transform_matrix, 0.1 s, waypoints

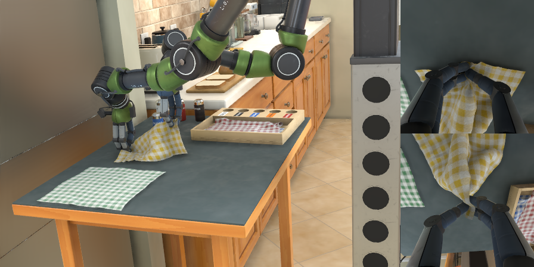R 477 7 100, 0 0 -100, -4 -100 0, 0, tips 0 -5 142, 12 6 145, -12 8 145. L 641 11 15, 1 3 -100, -1 -100 -3, 0, tips 0 5 142, 12 -5 144, -12 -7 145. Base. Camera -188 1393 525, 37 -88 -29, -93 -36 -9
right matrix: 0.999 -0.039 -0.001 0.477 -0.039 -0.999 0.003 0.007 -0.001 -0.003 -1.000 0.100; gripper: 0.000; thumb: 0.000 -0.005 0.142; index: 0.012 0.006 0.145; middle: -0.012 0.008 0.145
left matrix: 1.000 -0.010 0.007 0.641 -0.010 -0.999 0.033 0.011 0.007 -0.033 -0.999 0.015; gripper: 0.000; thumb: 0.000 0.005 0.142; index: 0.012 -0.005 0.144; middle: -0.012 -0.007 0.145
base: 0.000 0.000 0.000

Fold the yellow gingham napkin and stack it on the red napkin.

right matrix: 0.999 -0.039 -0.002 0.477 -0.039 -0.999 0.003 0.007 -0.002 -0.003 -1.000 0.101; thumb: 0.000 0.006 0.137; index: 0.012 -0.004 0.141; middle: -0.012 -0.004 0.140
left matrix: 1.000 -0.010 0.005 0.642 -0.010 -1.000 0.004 0.011 0.005 -0.005 -1.000 0.019; thumb: 0.000 -0.006 0.136; index: 0.012 0.004 0.141; middle: -0.012 0.004 0.141
